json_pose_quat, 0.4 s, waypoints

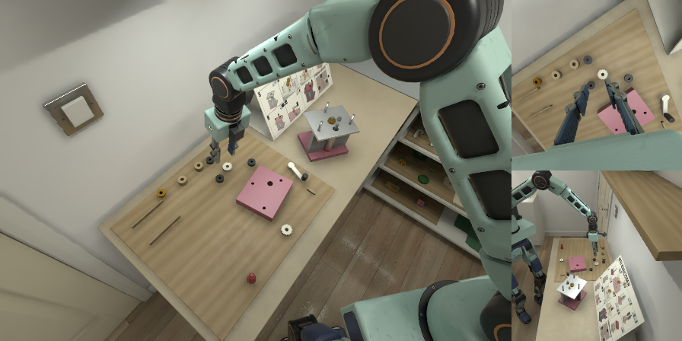R 548 333 121, 12 9 -99, 45 -89 -3, 40. Base. Camera 68 356 743, 54 -14 -83, -18 -98 4
{"arm": {"position": [0.548, 0.333, 0.121], "rotation": [0.030, -0.970, -0.229, -0.071], "gripper": 0.040}, "base": [0.000, 0.000, 0.000]}

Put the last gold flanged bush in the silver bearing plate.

{"arm": {"position": [0.517, 0.476, 0.079], "rotation": [0.010, -0.992, -0.110, -0.068]}}
